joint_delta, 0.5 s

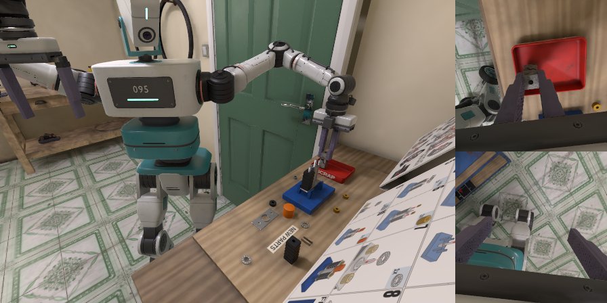R joints 132 44 -87 114 -48 105 -103, 304 -165 1158, 0 0 -100, 0 -100 0, 128. L joints 67 139 -87 107 103 -74 -78, 80 633 915, 0 0 -100, 72 70 0, 22. Torso joints 343. Camera 784 307 1309, -88 -6 -48, -5 100 -2

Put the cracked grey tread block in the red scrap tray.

L502496488500495510502513
